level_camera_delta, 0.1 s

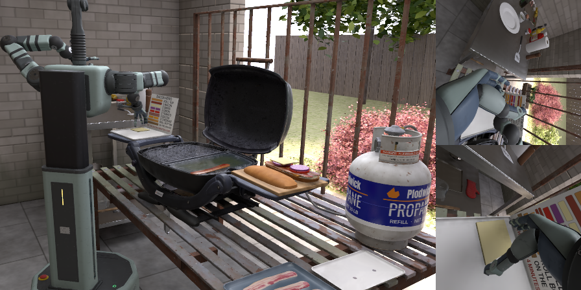R -462 472 2431, 1 100 -1, 24 0 97, 81, tips 13 -16 100, 17 92 103, 3 95 102, -11 96 99. L -683 114 2352, 83 -1 55, 34 -77 -54, 39, tips 12 -4 104, 13 -74 105, 6 -37 62, -8 -34 55. Base. Camera 772, 1 24 97, 100 -2 0

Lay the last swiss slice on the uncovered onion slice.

R496500501501519501500t500500500i500503498m500500500r500500500 L500500500500500500500t500500500i500500500m500500499r500500500 B500500500
